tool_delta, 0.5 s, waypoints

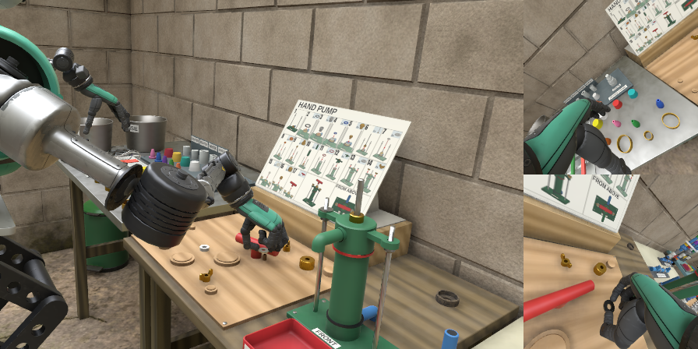R 32 449 923, 0 100 -1, 100 0 -6, 9, tips 18 29 107, 18 63 108, 6 43 67, -10 41 60, -22 41 54. L -440 259 1294, 0 100 0, -81 0 -59, 96, tips 15 12 123, 21 -106 124, 4 -106 125, -12 -107 122, -28 -104 102. Camera 501, 2 27 96, 100 -6 0

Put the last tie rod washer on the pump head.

R418559336501500500497t500502499i501496498m500500500r500500500l500500500 L500500500500500500500
